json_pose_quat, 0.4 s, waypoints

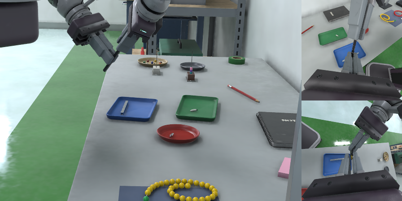R 467 -70 977, 10 69 -72, 61 53 59, 13. L 472 -19 936, 9 -75 -66, -99 0 -14, 6. Camera -375 -872 1201, 73 61 -30, 65 -76 3
{"right": {"position": [0.467, -0.070, 0.977], "rotation": [0.075, -0.321, -0.870, -0.366], "gripper": 0.013}, "left": {"position": [0.472, -0.019, 0.936], "rotation": [0.245, 0.624, -0.663, 0.333], "gripper": 0.006}}

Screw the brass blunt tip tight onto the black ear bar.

{"right": {"rotation": [-0.104, 0.126, -0.919, -0.358]}, "left": {"rotation": [0.244, 0.628, -0.661, 0.330], "gripper": 0.000}}
